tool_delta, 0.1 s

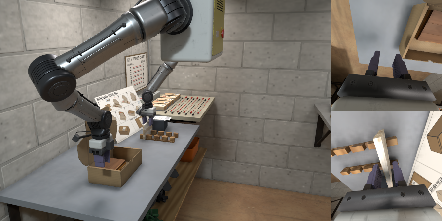R -114 548 1682, 0 100 1, -95 0 31, 30. L -250 491 1025, 0 100 -1, 30 1 95, 34. Base. Camera 639, 0 27 96, 100 1 0

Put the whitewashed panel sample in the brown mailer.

R500500500500500500470 L500500500 B500500500
